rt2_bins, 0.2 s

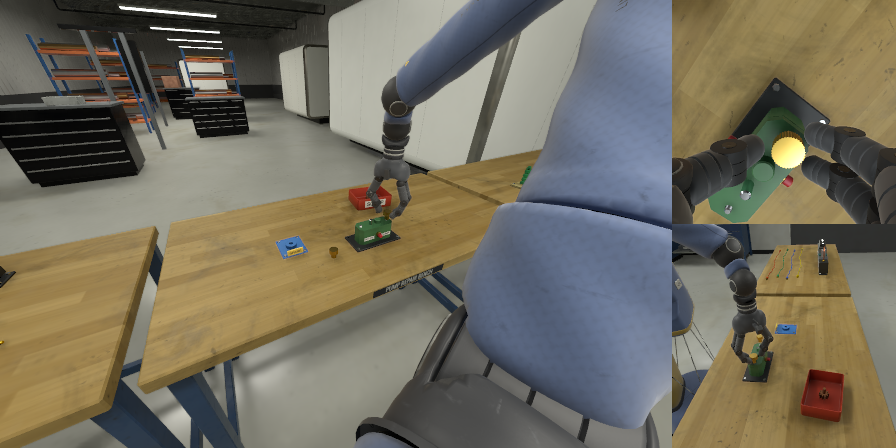R 473 -701 104, 0 -1 -100, -97 -24 0, 31, tips 0 -28 177, 15 26 178, -15 26 178. Camera 114 -73 476, 59 -62 -52, -73 -69 0

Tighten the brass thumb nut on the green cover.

0 127 129 128 127 128 205 203 128 128 128 128 128 128 128 128 128
